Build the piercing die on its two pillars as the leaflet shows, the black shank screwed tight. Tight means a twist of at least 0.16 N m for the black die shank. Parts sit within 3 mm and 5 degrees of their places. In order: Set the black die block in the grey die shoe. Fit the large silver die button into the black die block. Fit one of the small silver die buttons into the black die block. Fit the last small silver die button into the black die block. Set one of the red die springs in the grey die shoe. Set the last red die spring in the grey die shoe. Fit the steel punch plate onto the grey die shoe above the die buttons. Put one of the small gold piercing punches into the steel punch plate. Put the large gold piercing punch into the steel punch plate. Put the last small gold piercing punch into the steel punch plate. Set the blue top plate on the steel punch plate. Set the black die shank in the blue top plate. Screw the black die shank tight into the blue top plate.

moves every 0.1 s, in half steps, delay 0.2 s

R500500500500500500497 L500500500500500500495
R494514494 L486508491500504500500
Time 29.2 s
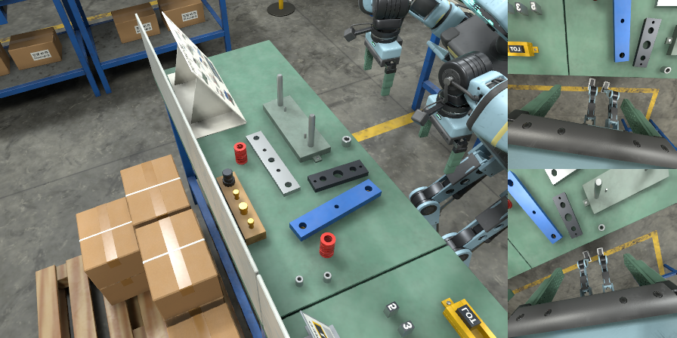C548 R568668480500600500481500598110e578628555 L590674416500600501481499598110e631636352

R487536483500498500495 L466522476500508500488
R475560473500494500500 L446538459500514500500
R469576467500494500495 L434548451500518500492
R466582464500494500500e477536467 L429552447500520500500
R466584464500494500496e478536465 L425552446500520500492e484530499
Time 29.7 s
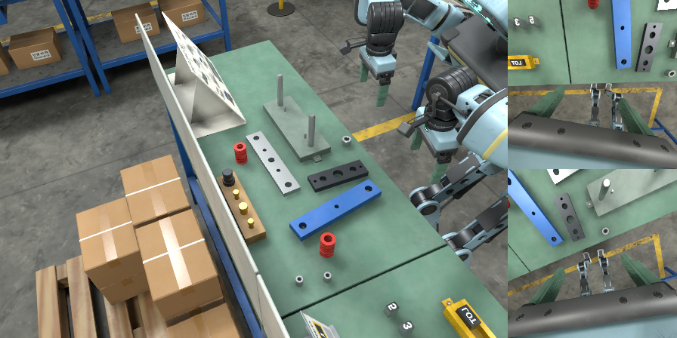C548 R564677476500600500479500598097e575632552 L582680410500600501489499599090e629640351

R468584464500494500500e478540463 L425550446499520502500e482526503
R466584462500494500495e481544462 L425550446497520501492e477526505
R466586462499494502500e481546460 L425552446498520499500e474528508
R466584464499494502495e483546461 L425552446499520502493e473524512
R468582464500494500500e488546460 L424552448499520502500
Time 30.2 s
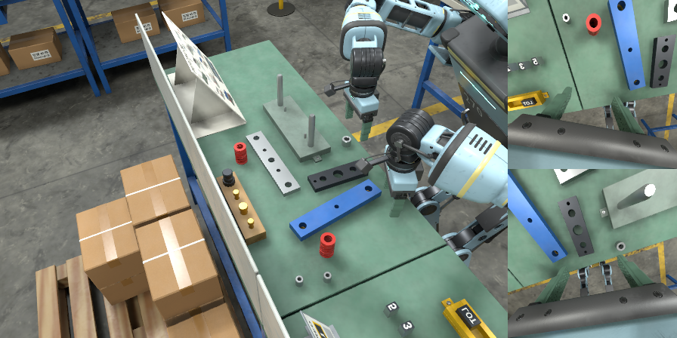C548 R556698467500600500474500597088e569643542 L563692397500600501506499600073e624649351

R468582464498494499500 L424552448499520502492
R470572469499494502500 L423550445499520502500
R478554476499496502500 L424550448499520502492
R489534484 L426550449500520500500
R494516494500500500497 L426552449500520500495
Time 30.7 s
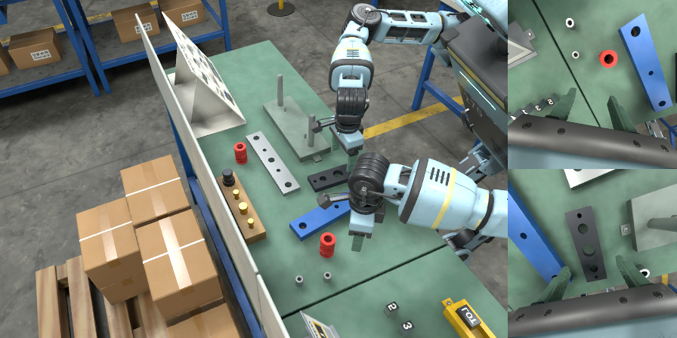C548 R547720458500600500468500595083e566656531 L543706383500600501524499597058e615656356

L443552462499516502500
L468554481
L487540494e491516510
L496518499e497502503
R500500500
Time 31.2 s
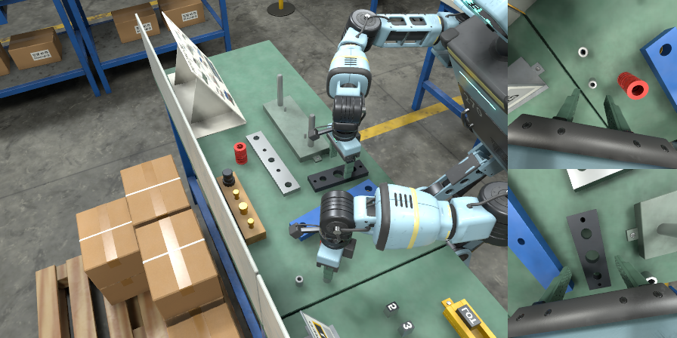C548 R545725455500600500468500595080e565659528 L527722371501600501538499592045e604666366

L500502500
hold
hold
hold
hold
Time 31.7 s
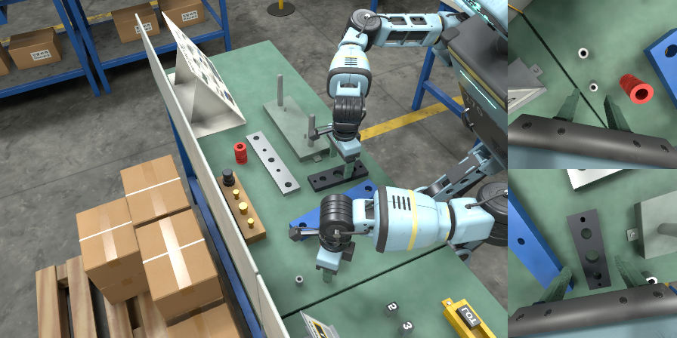C548 R545725455500600500468500595080e566659528 L527723371500600501538500592045e604666366

R500504500500500500493 L499502502500502500492
R496526499 L497520503
R494550500497498501500 L494540504
R496556501 L492544504499500502500
R499546502 L495536503
R501526498 L500520500
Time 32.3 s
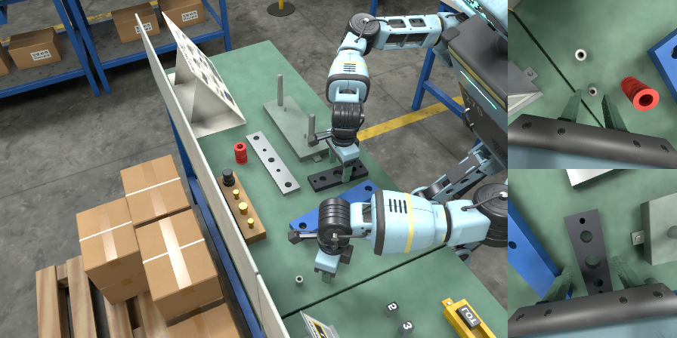C548 R544732455499600499467500594073e565662528 L526729372500600500539500592037e603669367

R501510498
R500502500 L500502500
hold
hold
hold
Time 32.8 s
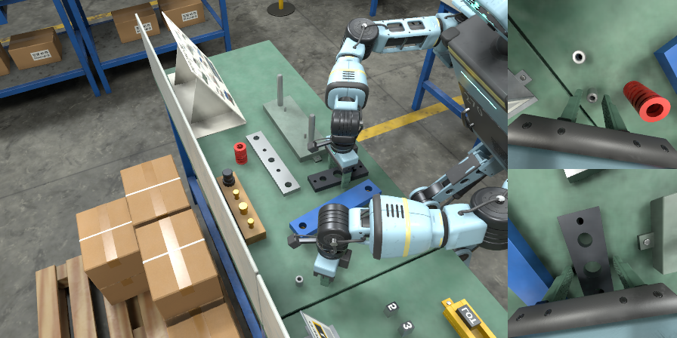C548 R544737455499600499467500594073e565666528 L526733372499600500539500592037e603671367

R500500500500500500460 L501500498500500500463
R500500500500500500460
R500500500500500500460 L500500500
R500500500500500500460
R500496500500502500490
R496470505500504500490
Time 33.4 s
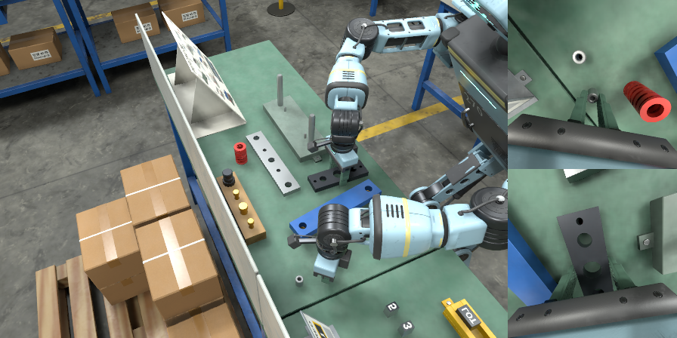C548 R544737455499600499467500594056e565666528 L526733372499600500539500592019e603671367

R490436511500510500490
R478402522500522500500
R470386534500530500500e508440528 Le500500500
R464384541499534502500e509438530
R464390541499534502500e512444529
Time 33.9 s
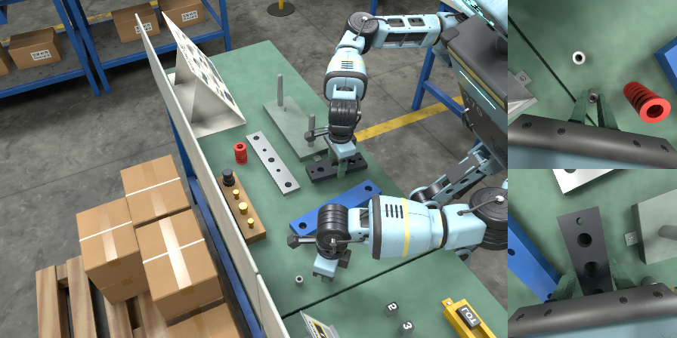C548 R542726458500600500475500597056e565660531 L525733372499600500539500592018e603671367

R466394539500534500500e512454523
R469400538500534500500e513454517
R468426540500534500500e511464516
R465454541500534500500
R465476543500536500500
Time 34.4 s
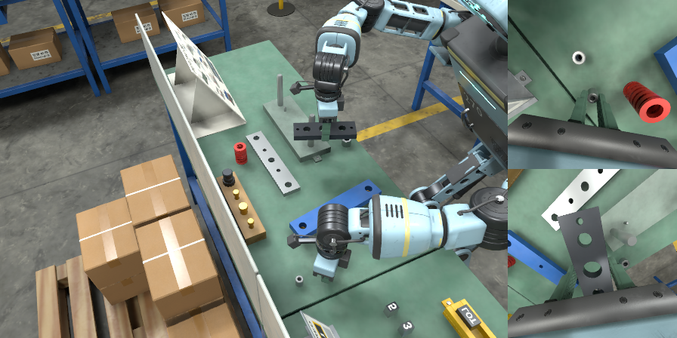C548 R533699469500600500507500600056e568647538 L526733372499600500539500592018e603671367

R462486544499536502500
R464492547501538503500
R464494545500538500500
R464494545500538500500
R462494544500538500500
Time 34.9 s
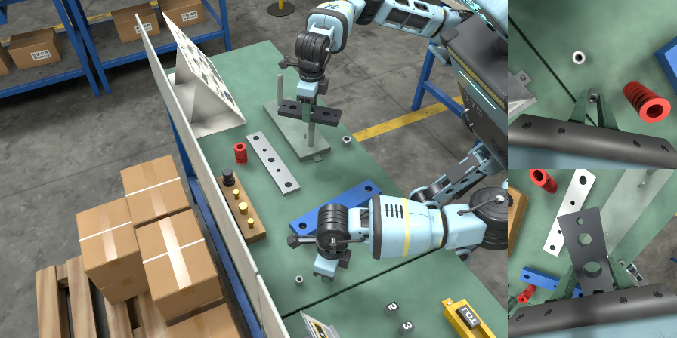C548 R523693481499600500541501591056e569645543 L526733372499600500539500592018e603671367

R462492546500538500500
R464492545500538500500
R464494545502538501500
R467496544502538501500
R470502539499538502500
